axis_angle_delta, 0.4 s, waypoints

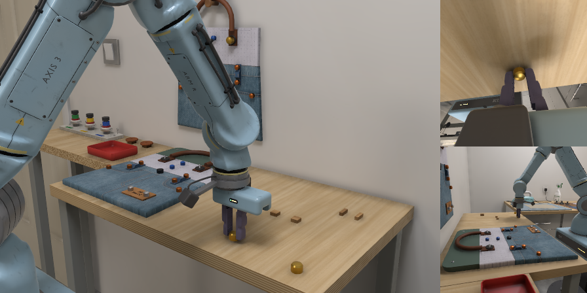R 421 -194 21, 0 0 -100, -1 -100 0, 18. Camera -172 -667 393, 74 62 -27, 64 -77 -1

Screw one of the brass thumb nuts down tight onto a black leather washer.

position: 1.8 2.1 4.4; rotation: 0.00 -0.01 1.00 14.2; gripper: 0.0
